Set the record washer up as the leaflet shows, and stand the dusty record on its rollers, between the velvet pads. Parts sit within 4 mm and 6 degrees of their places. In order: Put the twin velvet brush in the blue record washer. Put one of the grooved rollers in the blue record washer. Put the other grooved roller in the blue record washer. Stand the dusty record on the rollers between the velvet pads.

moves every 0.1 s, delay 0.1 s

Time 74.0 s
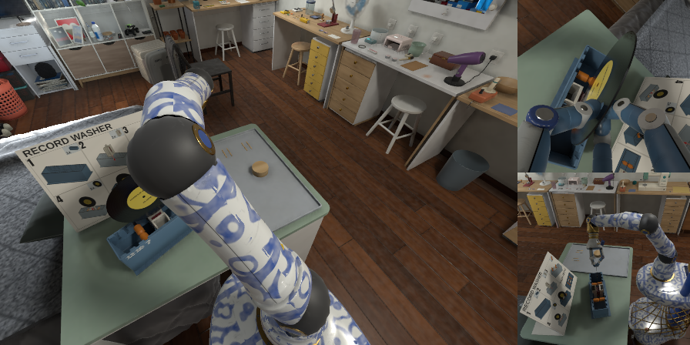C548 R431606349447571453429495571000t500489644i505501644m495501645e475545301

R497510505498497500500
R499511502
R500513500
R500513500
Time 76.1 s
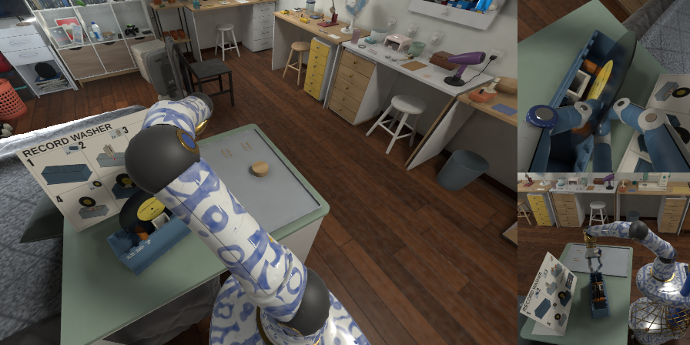C548 R429623351450570449427499569001t500487645i506502645m494501646e468553308

Rt500499500i501501500m499501500
Rt500499499i501501499m499501499
Rt500497499i503501499m497501499
Rt500488501i511507501m488507501
Rt500481501i517511501m483511501
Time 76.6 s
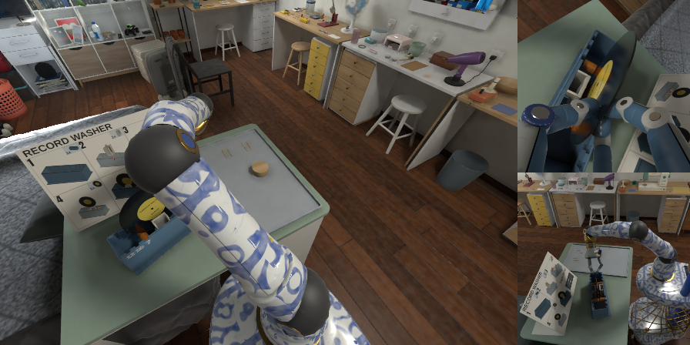C548 R429623351450570449427499569010t500483645i510504645m490504645e468553308

Rt500485502i516511502m484511502
Rt500493501
Rt500501501
Rt500502500
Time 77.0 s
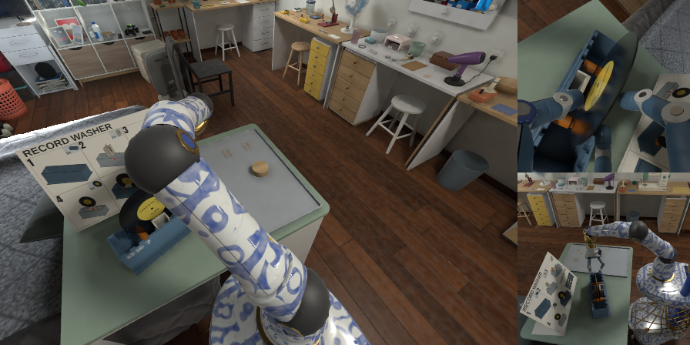C548 R429623351450570449427499569043t500468646i525514646m475514647e468553307

hold
R500499501
R503495503
R507490507
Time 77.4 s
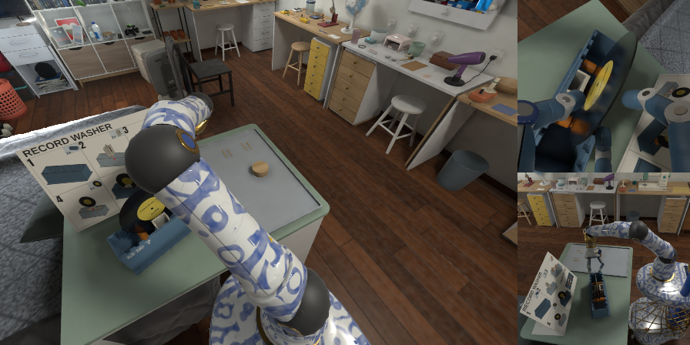C548 R430622352450570449427498569043t500470646i525515646m474514647e469552308

R512485511
R515480515e515494511
R518474518499500500500e524491515
R522470522e525492517
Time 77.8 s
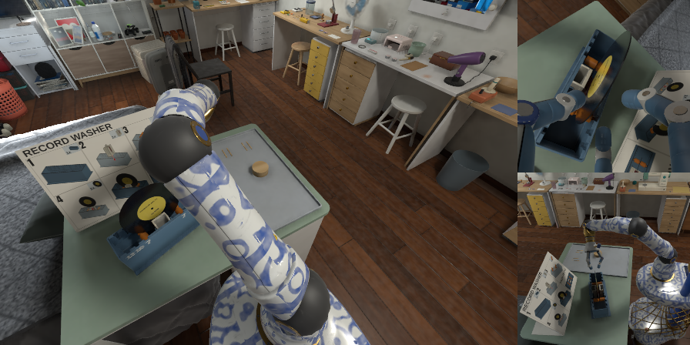C548 R437612360450570448427499569043t500470646i526515646m474514647e475550313

R520473520e522494516
R515479516e519496512
R509487509e512498507
R504495503
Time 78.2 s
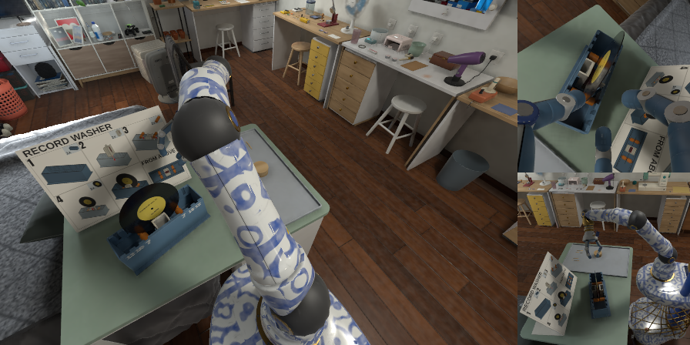C548 R443604365450570448427499569043t500470646i526515646m474514647e483548318

hold
hold
R500500500
hold
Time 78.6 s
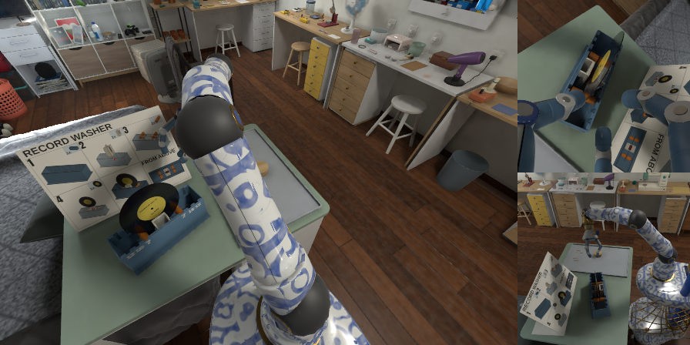C548 R443604365450570448427499569043t500470646i526515646m474514647e483548318

hold
hold
hold
hold
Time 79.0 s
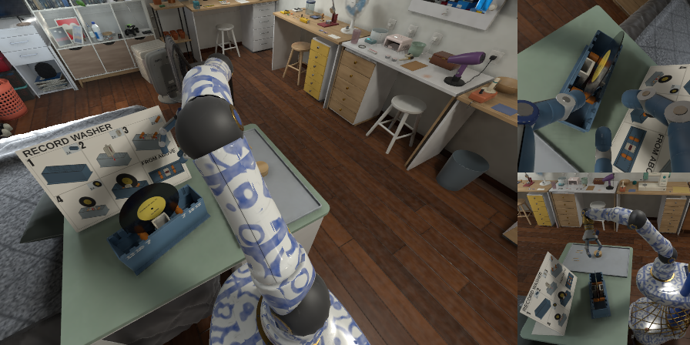C548 R443604365450570448427499569043t500470646i526515646m474514647e483548318

done
